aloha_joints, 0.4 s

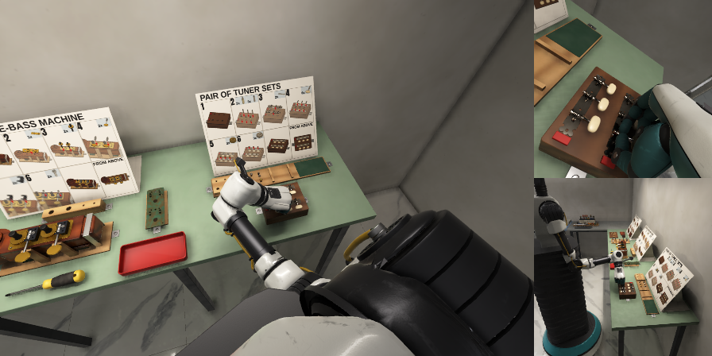R joints 8 -1 83 -41 -101 111, 374 -347 46, 7 -10 -99, -39 -92 7, 0, tips 18 37 106, 19 52 108, 7 44 64, -10 42 57, -22 41 52. Torso joints 451. Base. Head -38 52. Camera 50 -50 747, 49 -38 -78, -62 -79 0
[0.134, -0.013, 1.446, -0.717, -1.757, 1.931, 0.00, 0.018, 0.037, 0.106, 0.019, 0.052, 0.108, 0.007, 0.044, 0.064, -0.010, 0.042, 0.057, -0.022, 0.041, 0.052, 0.451, 0.000, 0.000, 0.000, -0.666, 0.899]

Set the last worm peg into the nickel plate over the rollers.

[0.135, -0.014, 1.425, -0.716, -1.742, 1.944, 0.00, 0.018, 0.041, 0.104, 0.019, 0.049, 0.106, 0.007, 0.044, 0.064, -0.011, 0.042, 0.057, -0.021, 0.040, 0.052, 0.451, 0.000, 0.000, 0.000, -0.666, 0.899]
